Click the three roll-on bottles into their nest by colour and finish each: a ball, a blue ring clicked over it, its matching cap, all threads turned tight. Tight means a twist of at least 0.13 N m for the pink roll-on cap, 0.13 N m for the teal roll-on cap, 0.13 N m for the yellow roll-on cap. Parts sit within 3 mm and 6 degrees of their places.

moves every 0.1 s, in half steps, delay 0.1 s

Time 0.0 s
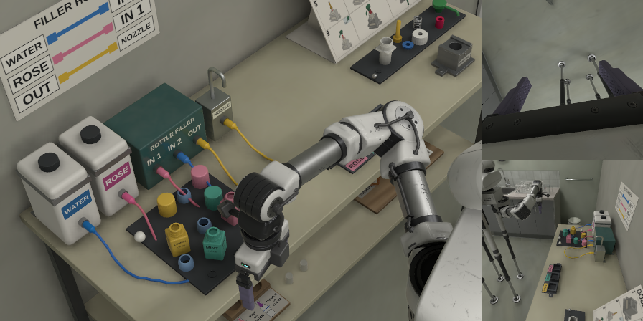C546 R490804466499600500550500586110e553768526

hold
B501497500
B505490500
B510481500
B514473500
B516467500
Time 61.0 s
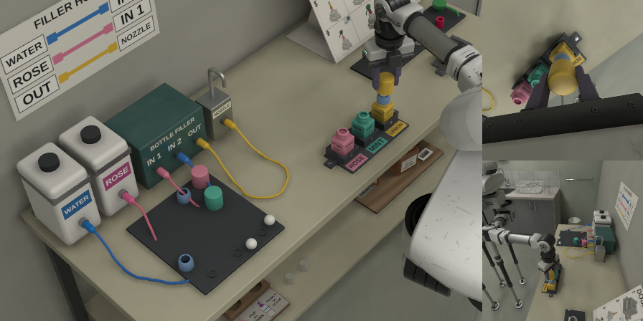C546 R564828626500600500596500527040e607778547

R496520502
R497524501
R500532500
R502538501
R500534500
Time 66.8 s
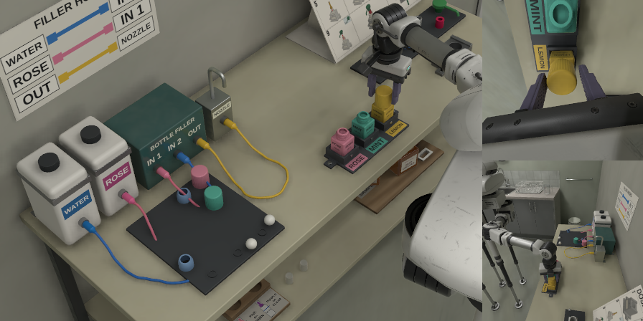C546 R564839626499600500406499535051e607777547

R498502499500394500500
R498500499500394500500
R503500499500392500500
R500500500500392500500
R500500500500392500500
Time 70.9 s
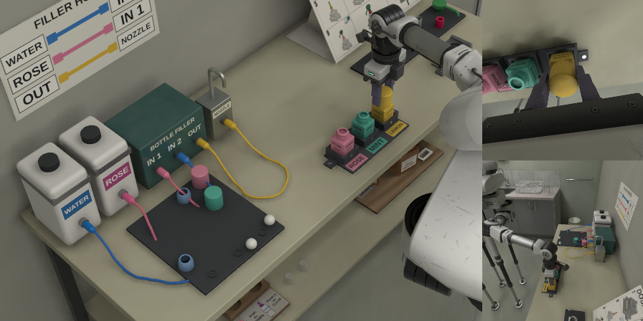C546 R563840626500600500567500575041e605772547

hold
R503498499502508501514
hold
hold
hold
hold
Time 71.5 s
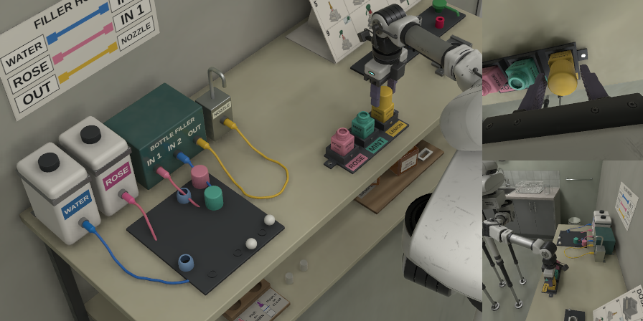C546 R564839626500600500569500573055e605772546

hold
hold
hold
R500474500500498500500
R498446496498494499483
R488432485500484500500
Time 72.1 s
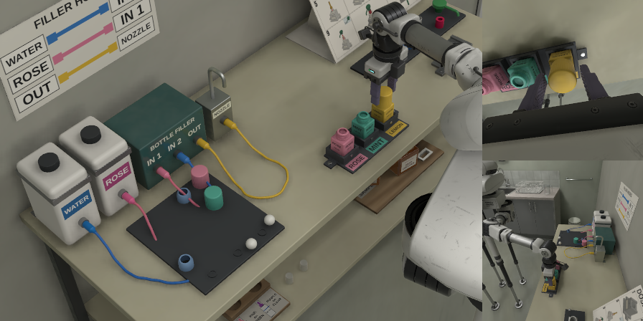C546 R564834626500600500568500573055e605770546

R475438472500474500500
R459468453500468500500
R444496439498464499500
R439514431498462499500
R439516431500462500500
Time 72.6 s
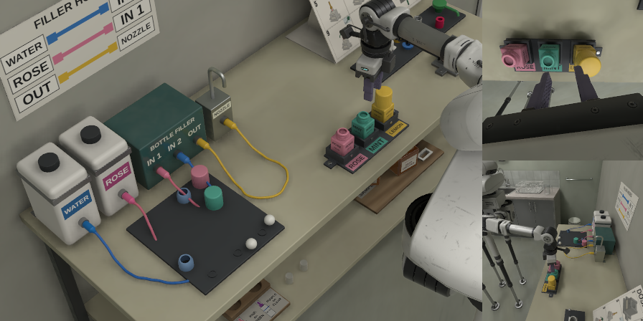C546 R552827613500600500544500590038e608763543

R439518431500462500500
R439518431500462500500
R437518432497462501500
R437518432497462501500
R437518432500462500500
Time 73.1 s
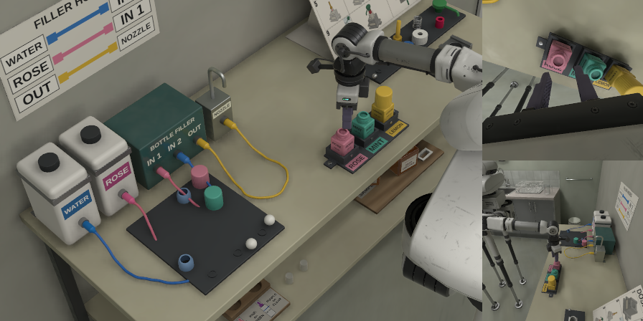C546 R536832595500600500510500599038e608762542

R439518431500462500500e490508508
R438518433500462500500
R438520433498462499500
R438518433500462500500
R439518431499462502500
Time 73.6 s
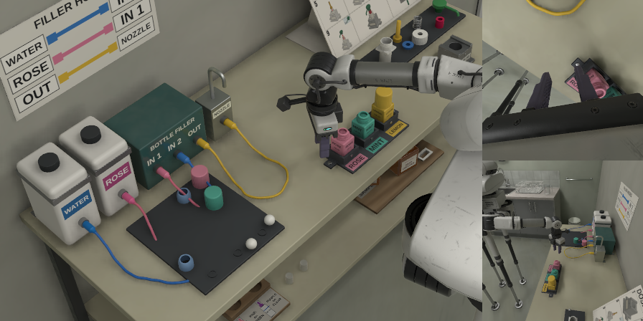C546 R519837577500600501476500597038e602764545

R439520431499462502500
R437520432498462499500
R436522429500462500500
R436522429500464500500e448516522
R435524426500470500500e441518522
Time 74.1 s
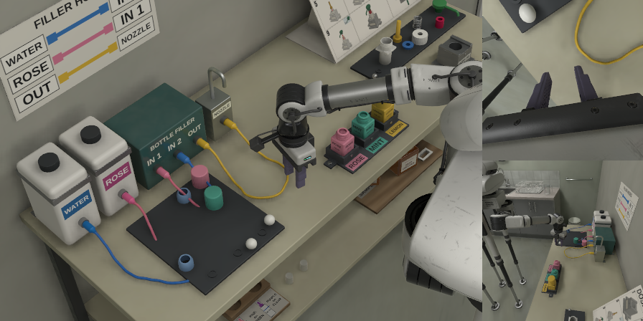C546 R503842559500600500444500583038e591766550

R433526427500478500500
R444528439500488500500
R459524456
R479514477
hold
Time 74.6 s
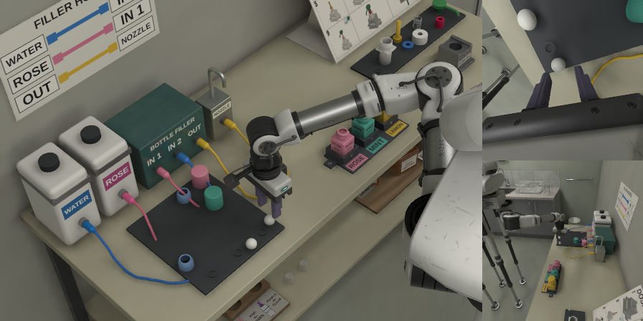C546 R491848545500600501436500577038e578769554

hold
hold
hold
R503516495
R504530490
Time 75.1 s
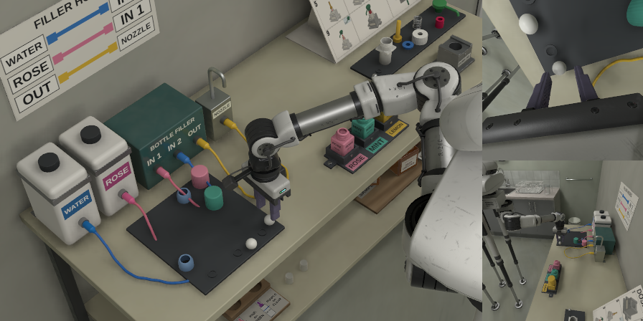C546 R491849545500600500436500577038e578769554

R503536492
R501530498
R500520500
hold
hold
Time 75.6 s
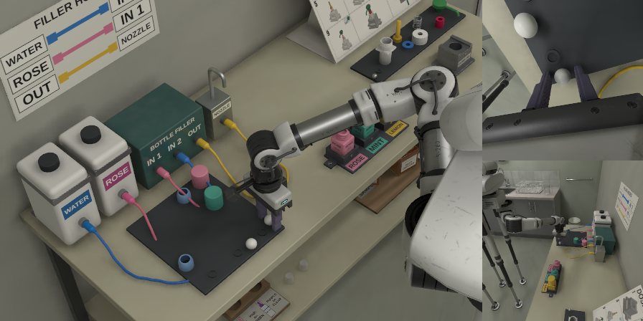C546 R491855544500600500436500577038e577772555

R500498500500498500481
hold
hold
hold
hold
